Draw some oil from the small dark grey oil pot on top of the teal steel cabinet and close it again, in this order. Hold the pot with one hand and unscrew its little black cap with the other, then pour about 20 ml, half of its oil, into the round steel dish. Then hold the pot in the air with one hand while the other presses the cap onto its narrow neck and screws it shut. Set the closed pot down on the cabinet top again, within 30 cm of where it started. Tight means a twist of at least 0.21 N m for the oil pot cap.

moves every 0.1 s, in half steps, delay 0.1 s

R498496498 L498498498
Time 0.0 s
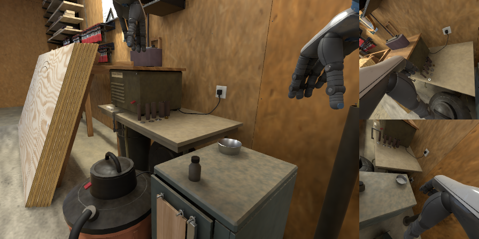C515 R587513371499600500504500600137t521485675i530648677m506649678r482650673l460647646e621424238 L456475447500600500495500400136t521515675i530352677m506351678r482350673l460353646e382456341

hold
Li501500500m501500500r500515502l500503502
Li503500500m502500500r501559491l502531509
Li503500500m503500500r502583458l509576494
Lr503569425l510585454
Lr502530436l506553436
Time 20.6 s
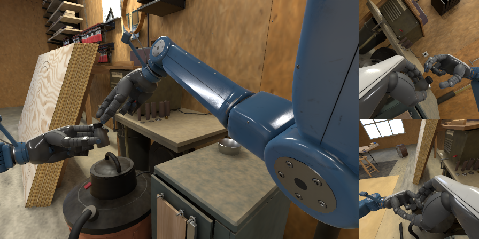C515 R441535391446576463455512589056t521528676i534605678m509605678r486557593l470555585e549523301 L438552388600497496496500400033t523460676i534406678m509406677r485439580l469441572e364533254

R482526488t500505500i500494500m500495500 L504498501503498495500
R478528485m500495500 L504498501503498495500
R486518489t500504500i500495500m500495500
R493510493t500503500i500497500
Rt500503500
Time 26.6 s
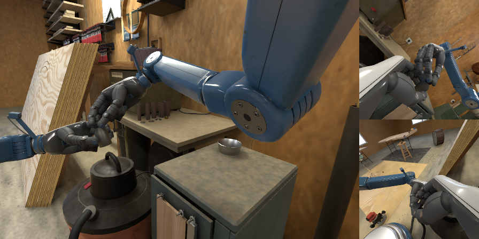C515 R436541390475569432416520551017t523544677i534582678m508583676r486561580l468560572e540509328 L438552389590496457458510410032t521461677i533407677m509408676r485439580l469441572e360530284

hold
hold
hold
L501496496
hold
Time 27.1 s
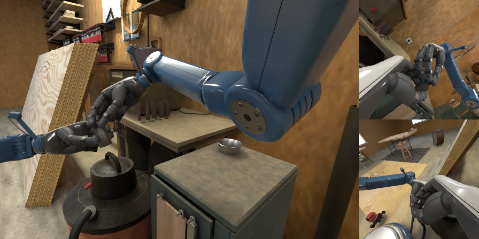C515 R436541390475569432416520551017t523545677i534582678m508583676r486561580l468560572e540509328 L438552389590496457457510410032t521461677i534407677m509408676r485439580l469441572e360530284

hold
hold
R502498498500496500500 L502496498502504498500
hold
R502498500498494500500
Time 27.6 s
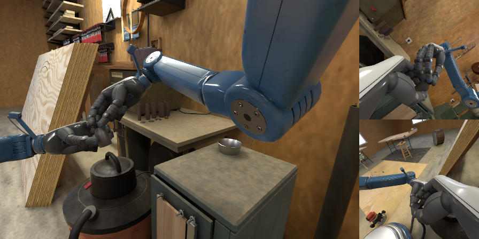C515 R436541390476569432416520550017t523545677i534582678m508583676r486561580l468560572e540509328 L439552389590496456457511410032t521461677i534407677m509408677r485439580l469441572e360530284

R500500498t493533487m501492498 L501496496502504500500
R500500498498494502500 L500496498502506500500
R500498498498494502500
hold
R500498498500494500500 L503496496504504501500
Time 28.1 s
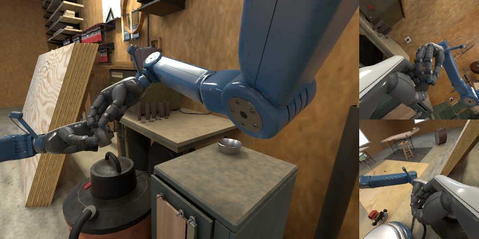C515 R436540390477568430415521548017t522545677i534583678m509583676r486561580l468560572e539508329 L438552389589496455455511411032t521461677i534407677m509408677r485439580l469441572e360530286

R502500498500494500500 L503496496504506499500
hold
R502500500498496500500
hold
L500494498502502500500
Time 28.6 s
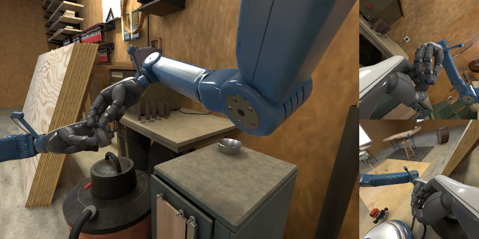C515 R436541390480568429414521545017t522545677i534583678m509584677r486561580l468560572e538508330 L439552389588496453454512412032t521461677i534407677m509408677r485439580l469441572e361530287

hold
Lt503467489m499508498
hold
R500498498500496502500 L502496498502504498500
R500498500500494502500 L502496498502506498500
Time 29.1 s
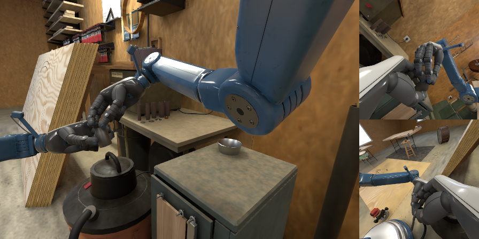C515 R436541390480567429413522545017t521545676i534583678m509584677r486561580l468560572e538507330 L438552389588497453453511412032t521460677i534406677m508407677r485439580l469441572e360529287

R500498500498494502500
R500500500498494500500 L502496498502504500500
R500500500500494500500t498526490i498491496m499482492 L503494496502504500500t507469490m500512496
R500498500500494500500 L503494496502504500500
hold
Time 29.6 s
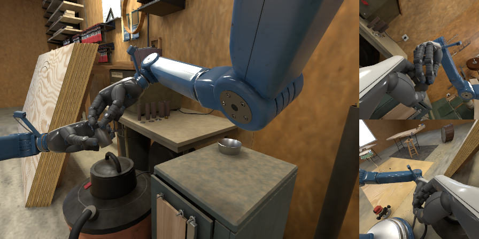C515 R436541390483566427411522540013t518550675i533578676m510589680r486561580l468560572e536506332 L438552389586497449450512414032t517459676i534406677m509406678r485439580l469441572e361529290

hold
Rt499520493i498495498m499486494 Lt508469490
Rt500507498i499498499m500495498
Rt500499500i500501500m500501500
Lt509469490
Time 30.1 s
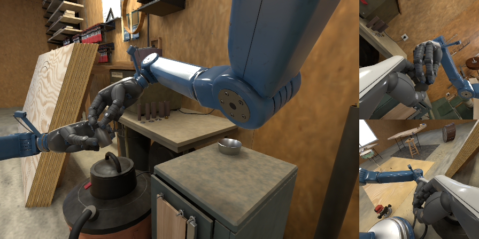C515 R436540390484566427411522539014t519548675i533578676m510590680r486561580l468560572e535505333 L438552389586497449449513415032t518459676i534406677m509406678r485439580l469441572e361529291

Rt499500500i500501500m500501500
Rt499500500i500501500
Rt499498499i500503500m500503499
Rt500493500i501512501m500506499r500498503l501498503
Rt501487500i501518501m499508498r500498504l500499505
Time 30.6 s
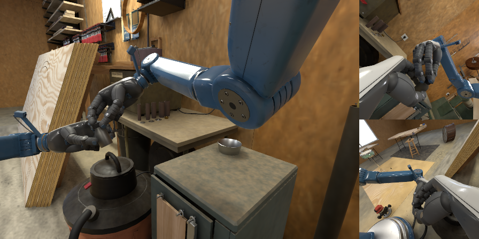C515 R436540390484566427411522539019t519546675i534580676m510593680r486561580l468560572e535505333 L439552389586497449449513415032t520460676i534406677m509407678r485439580l469441572e361529291

Rt502489502i501521502r500497509l500498504
Rt502495501i499517501m500502499r500499506l501498507
Ri499504501r500500506l501499505
R500496498502500500500t501499500m500501500r500501506l500500504
R500486498511504498500t500494500i500499500m500505500r500499505l500500502 L501496496499494504500
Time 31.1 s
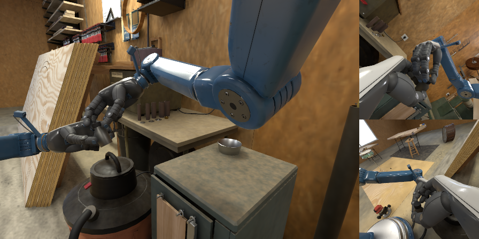C515 R436541390484567427411522540045t521535676i534603678m509599678r486558589l469557581e535506333 L438552389586497449450513414031t521460677i534406677m509408678r485439580l469441572e361529291

R502476500523508497500t500493500i500503500m500506500r500499505l501500502 L499496496499486506500e484502470
R506464499536516493500r500499503 L496496491498478510500
R507460495543528488500r500500501l501499501 L494496491496474511500
R508464489544538486500r500500499l500499501 L494498489496474511500
R507470485540542486500 L494496491496474511500
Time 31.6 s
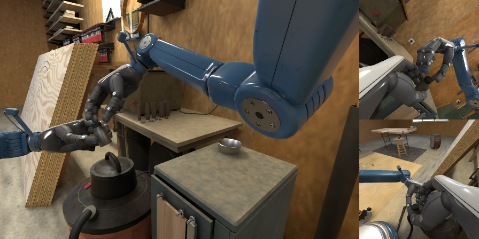C515 R437535392480584450420515558056t521528676i534605678m509605678r486557595l470556584e545508328 L438552389593502462462507408031t521460677i534406677m509408678r485439580l469441572e356530280

R506478483534546484500 L493496493498474510500
R502484482530548482500l501500501 L495496493498476510500
R497490483525550479500 L498498491498478508500
R495494485521552478500 L498496491498480508500
R493498484517554477500 L497496493498480508500
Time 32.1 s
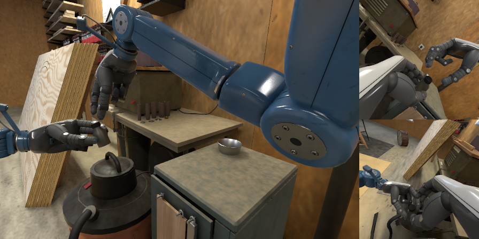C515 R438531390480597484453504588056t521528676i534605678m509605678r486557594l470556585e552514316 L437552388598510482481503402031t522460677i534406677m509408678r485439580l469441572e353530265

R493500486515554477500 L497496493498480508500t507468489i497519494m499509496
R492504490509554475500 L500498492499480506500
R489508492505554475500 L500496492501482506500
R489508496502546478500 L499496494501486506500
R493506496499534484500 L499496496501490504500
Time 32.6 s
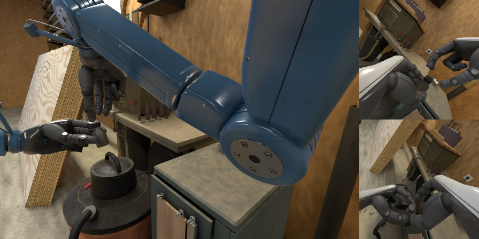C515 R436532389494600500500500600056t521528676i534605678m509605678r486557594l470556585e536519314 L436552388599517498498502400031t523460676i534406677m508409677r485439580l469441572e353530253

R498502500498518489500 Lt505469490m500508497
L502496498500498500500
hold
hold
hold
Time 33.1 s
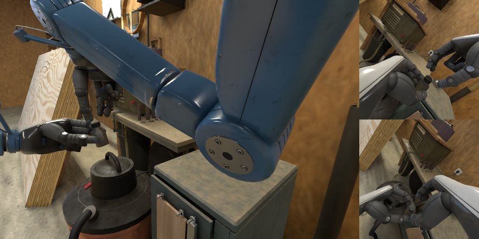C515 R436532389499600500511500599056t521528676i534605678m509605678r486557594l470556585e527520315 L436551388598518501501502400031t523460677i534406677m508408677r485439580l469441572e353530251

hold
R503500496
R504500499 Lt504469490
R504500499
hold
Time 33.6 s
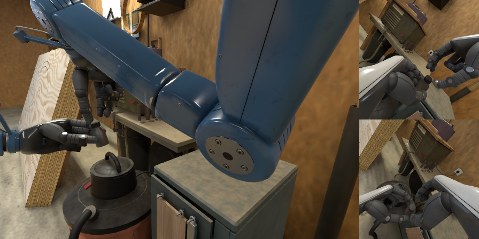C515 R436533389500600500511500599056t521528676i534605678m509605678r486557594l470556585e527520315 L436551388598518501501502400031t523460676i534406677m508408677r485439580l469441572e353530251

hold
R498504498t500501500i500498500m500498500 L498496498502500513500
R496508497t500505500i500495500m500495500 L494492499501500523500
R496512497t500508500 L490488498502500529500
R496512497t500504500i500495500m500495500 L492488498502500529500
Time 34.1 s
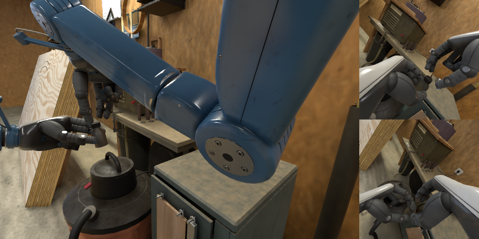C515 R435534389500600500511500599050t521531676i534601678m509602678r486557594l470556585e527520315 L435551388596528501501502400031t522460676i534406677m508408677r485439580l469441572e348528251

R496516497t500503500i500495500m500495500 L496490499503500525500
R498518498t500503500 L498492500502500519500
R500520498
R502516498t500501500i500499500m500499500 L500496498
Rt501506499i500496499m500496499r500500497l500500498 Lt503469490i497520494m500508497
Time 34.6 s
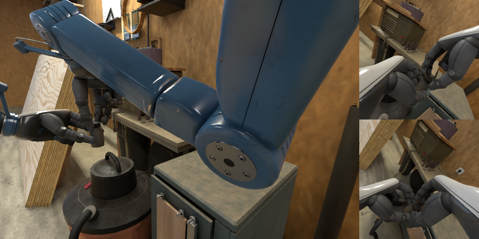C515 R435539389500600500511500599038t521536676i534596678m509596678r486557594l470556585e527521313 L433551388590543502501504400031t522460676i534406677m508408677r485439580l469441572e338524254

R500502498t500501500i500500501m500499500r500500499l500499500
Rt500503500i500499500m500498500r500500499l500500499
Rt499498501r500500501l500500501
Rt500502501i500496500m500495500
Rt500504500i500496500
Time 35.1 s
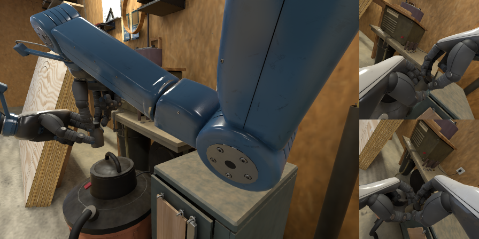C515 R434540389500600500511500599034t521539677i534593678m509593678r486557593l470556584e527521313 L433551388591542502501504400031t521459676i534406678m508408677r485439580l469441572e338524254

Rt500506500i500495500m500495500
Rt500505500i500495500m500495500
Rt500499500i500495500m500495500
Ri500495500m500495500
Ri500495500m500495500
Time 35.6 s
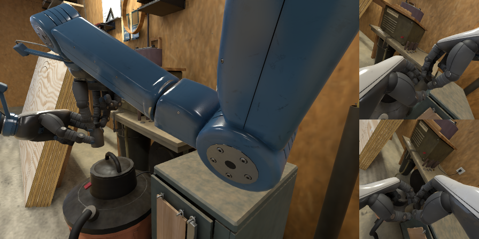C515 R434540389500600500511500599022t521542677i534586678m509585678r486557593l469556584e527521313 L433551388591542502501504400031t521459676i534406678m508408677r485439580l469441572e338524254

R502498498i500499500m500495500
Rt500503500i500499500m500499500
Rt501515497i499494498m499496498r500500498l501500498
Rt502526492i498489496m499491495r500500496l501501496 Lt506470491m500509497
Ri498489496m499490495r500500496
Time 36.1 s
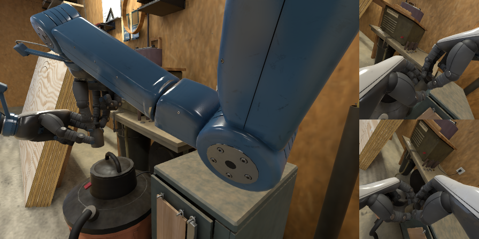C515 R435540389500600500511500599019t522543677i534583678m509582678r486557592l470556583e527521313 L433551388591542502501504400031t521459676i534406678m508407677r485439580l469441572e338524254

Rt502523493i498487496m499489495r500500496l501501496
Rm499488495r500500496l501501497
Rr500500496l501501497
Rm500489495r500501496l500501497
hold
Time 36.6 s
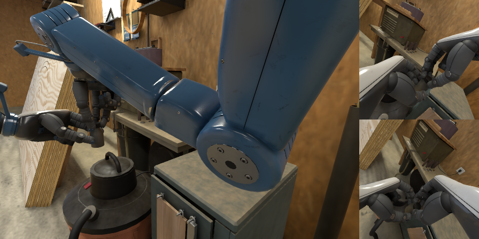C515 R435540389500600500511500599017t521544676i535582678m508581678r486557586l470557577e527521313 L433551388591542502501504400031t522460677i534406678m509408677r485439580l469441572e338524254

Rt502523493r499501496l500501497
hold
R502498498500492500500r499501497l500501497 L502498498500502500500
R500498498500476500500 L502498500500508500500
R500496498500454500500t502525492r500502498 L501498504500514500500
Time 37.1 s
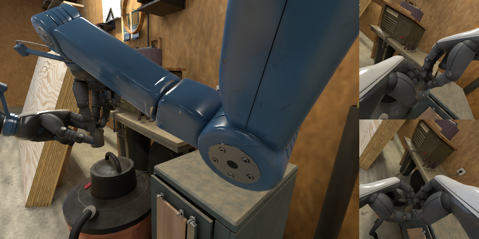C515 R435540389500600500507500600017t522544676i535582678m509581678r486558581l469559573e528521313 L433551388591542501500503400031t522460677i534406678m509408677r485439580l469441572e338524254

R500496500500432502500t502528491i496486495m499487494r500502499e583472525 L501496506502522500500
R502494500500420502500t502531490i496484494m499485493r500502499 L503496507502526500500
R502494500499416504500t503532489 L503496507500528500500
R500494498499414506500 L503496507500528500500
R500494498499414506500t502532489 L503496507500526500500
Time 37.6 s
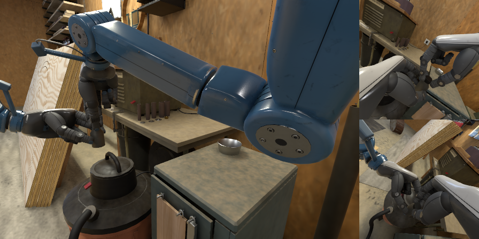C515 R434540389502600500447501585016t522544676i534582678m508581678r486560579l469559572e546514319 L433551389589542483480504402031t522460677i534406678m509408677r485439580l469441572e335522265

R500494498499416506500 L503496507500526502500
R500494498497416505500 L503496505500528502500
R500494498497416505500 L505496505500528500500
R500494498497416505500 L507496506500528500500
R500494498497416505500 L507496506500526500500
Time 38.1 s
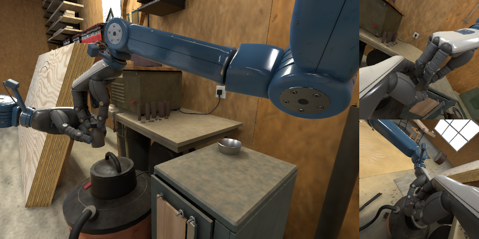C515 R434540388502600501404502526016t522544677i534582678m508581678r486561579l469559572e558500331 L434551389583542463457504410031t521460677i534406678m509408677r485439580l469441572e336521280

R500492498497416505500 L505496505502526502500
R498494498495416503500 L505496505502528502500
R499494496495416503500i496483494 L505496505500528502500
R498494498498416502500 L507496506500528500500
R499494496498416502500 L509496504500526500500
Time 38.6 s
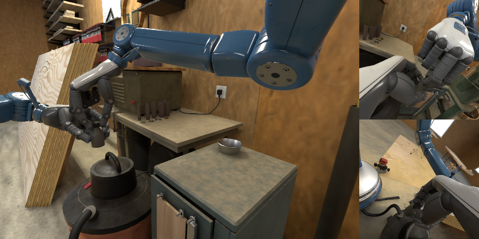C515 R434540388500600501411500455016t522544677i534582678m508581678r486561579l469559572e552489344 L434551390572542444437504422031t521460677i534406678m509408677r485439580l469441572e339518295

R499494496498414500500 L509496504500526500500
R499494496498414500500 L509496504500528502500
R499494496498414500500e411450547 L509496504502528502500
R499494496498416498500e416428552 L511496504502528502500
R499494496498416498500e419410555 L512498502502526500500
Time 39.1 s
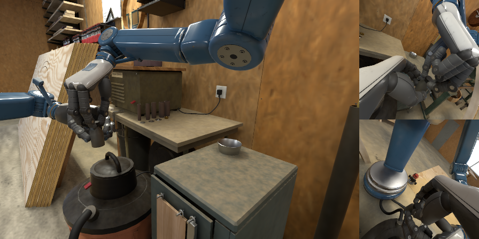C515 R434540387498600501466500406016t522544677i534582679m508581678r486561579l469559572e534480355 L434551391557542429421504439031t521460677i534407678m509408677r485439580l469441572e345515311

R498492498500416498500e420402553 L510496502500526500500
R500494498500424498500e428414541 L510498502500524502500
R500494498500440498500e441428529 L508496502502520502500t507469490
R502492498498460498500 L508496502502514502500
R502486498t501531489i497482493
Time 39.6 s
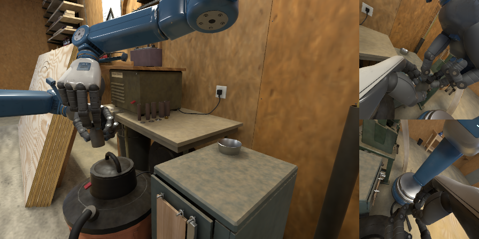C515 R434539387499600501524501403016t522544677i534582679m508581678r486561579l469559572e519459366 L435551391542542420411505455031t520460677i534407677m509408677r485439580l469441572e353511324

R501486496
hold
Rt501527491i496485494m500487494
Rt501528490m500486493
Rt501532489i496483493m499485493
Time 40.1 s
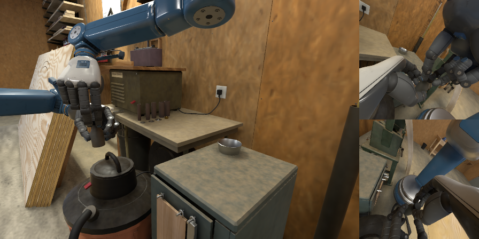C515 R435538387500600500532500405016t521544677i534582678m509581678r486561579l469559572e517456366 L435551391540542419409504458031t521460677i534407677m509408677r485439580l469441572e354510326

R500494498
R500484498t502532489
R500474498m499485492 L504498499
R503474496e499478506 L521498506
R507484493e500474508 L540498516
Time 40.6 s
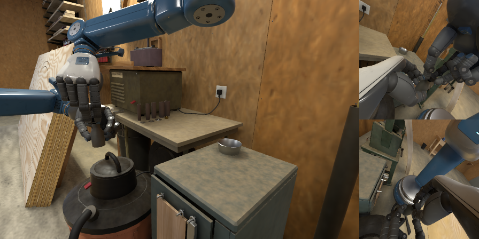C515 R434535387500600500531500405016t520544676i534581678m508581678r486561579l469559572e517455367 L436551391540542419409504458031t521460677i534407678m509408677r485439580l469441572e354510326

R517486487e513470509 L566498528502498500500
R527486477e527480506 L582498537502496502500
R542484466e549488502 L592496541505494503500
R554486454 L593496543507492504500
R566486444 L590496541511488506500
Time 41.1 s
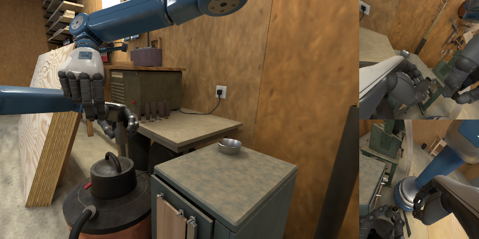C515 R441532382500600501532501405016t520544676i534581678m508581678r486561579l469559572e524449369 L454551400542543420411504455031t521460677i534407678m509408677r485439580l469441572e366508334

R572486437 L586496540513486507500
R577488432e587500485 L578496538517486508500
R579490430e588498481 L574494536517486508500
R581490431e584498478 L567494534519484508500
R579492432 L563496531519484508500
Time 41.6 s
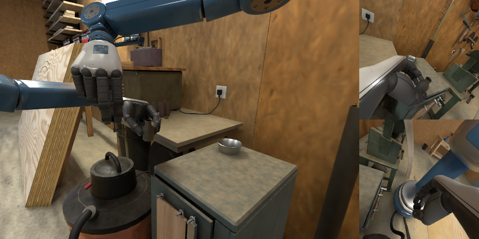C515 R459529366499600502532502405016t520544676i534581678m508581678r486561579l469559572e547448365 L474552411547554430415504447031t521460677i534407678m509408677r485439580l469441572e378506339

R579492432 L559496530519484508500
R579494432t504532489 L558496528518482510500e516500503
R579494430 L558496528520482510500e512500502
R577494430 L556494528520482510500
R577496430e575494460 L556494528523482509500
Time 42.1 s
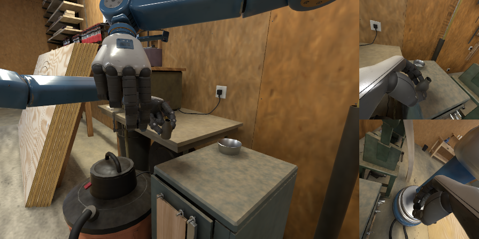C515 R477528351499600501532501405016t520544676i534581678m508581678r486561579l469559572e569448357 L488552419550566443422506438031t522460677i534407678m509408677r485439580l469441572e382506340

R577496432 L556494528525482509500
R577496432 L558496526524480511500
R577496432 L562496527526478513500t507468490i497520493m500507498
R577498432 L567498530530478514500
R574498436e568488445 L575496534533476517500
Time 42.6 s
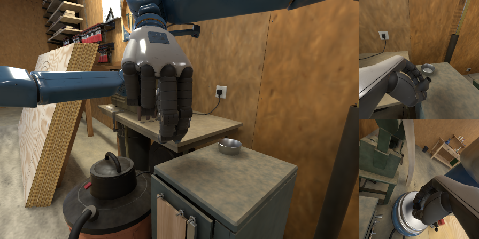C515 R499527333499600501532501405016t520544677i534581678m508581678r486561579l469559572e589446345 L505553429549581467432512428031t522460677i534406678m509408677r485439580l469441572e387506340

R558498446 L583498535535474517500
R538498465 L591498535537472518500e566492505
R518498481 L593504535535474517500e575484511
L592508537533476517500t504469490e584472519
L590514537528480514500e591458527
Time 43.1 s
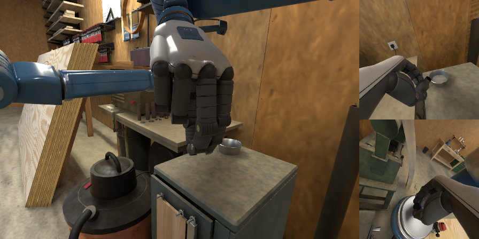C515 R510527323499600500531501405016t520544677i534581678m508581678r486561579l469559572e601444334 L526555440539592500446523419031t523460677i534406677m509408677r485439580l469441572e401504342

L587516534523484509500e596446530
L570514528e587444526
L549512520508494502500t502466489i498518496m499513495e570452516
L522504513e541470508
L505498503504498499500
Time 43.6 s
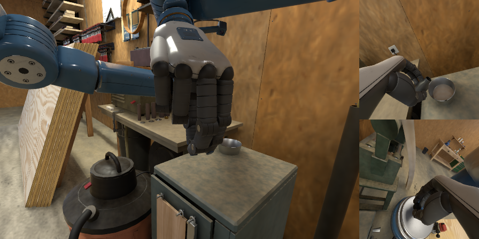C515 R510527323500600500531500405016t520544677i534581678m508581678r486561579l469559572e601444335 L544560449532594514452529417031t521459677i534406678m508408677r485439580l469441572e421492348

hold
hold
hold
hold
Rt505532489i496483493
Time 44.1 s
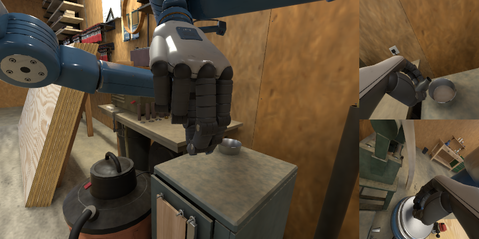C515 R510527323500600500531500405016t520544677i534581678m508581678r486561579l469559572e601444335 L544560449533593516452531418031t521459677i534406679m508408677r485439580l469441572e422492348

L496496497
R494496499 L494496499
hold
Rt503530490i497484493m500487494
Rt502523493i497487495m500490496r499501499
